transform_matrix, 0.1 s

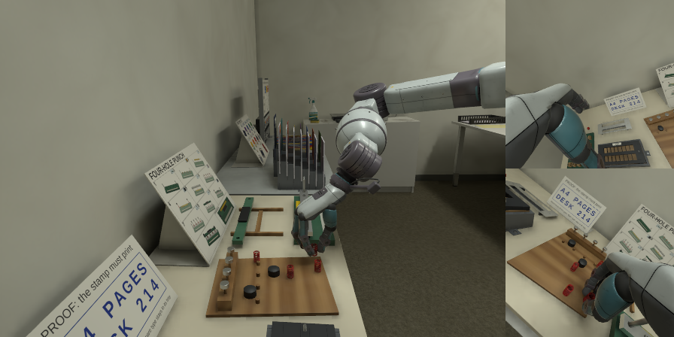R 661 -206 51, 1 0 -100, 100 -3 1, 8, tips 21 43 153, 34 72 155, 9 71 154. L 725 149 589, 0 0 -100, -99 -12 0, 119, tips 22 14 152, 30 -130 154, 6 -130 154. Camera 868 541 479, -7 -96 -26, -100 8 -4
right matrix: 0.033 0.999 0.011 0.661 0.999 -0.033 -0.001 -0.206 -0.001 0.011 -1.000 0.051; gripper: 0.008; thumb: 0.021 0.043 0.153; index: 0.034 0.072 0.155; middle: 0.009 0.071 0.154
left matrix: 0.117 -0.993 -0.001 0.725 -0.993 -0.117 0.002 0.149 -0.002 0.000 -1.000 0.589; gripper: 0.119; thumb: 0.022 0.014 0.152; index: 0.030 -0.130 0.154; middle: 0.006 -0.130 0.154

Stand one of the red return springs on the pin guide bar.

right matrix: 0.034 0.999 0.009 0.659 0.999 -0.034 -0.003 -0.217 -0.002 0.009 -1.000 0.084; gripper: 0.000; thumb: 0.022 0.047 0.152; index: 0.033 0.068 0.154; middle: 0.009 0.070 0.153
left matrix: 0.117 -0.993 0.000 0.725 -0.993 -0.117 0.002 0.149 -0.002 0.000 -1.000 0.589
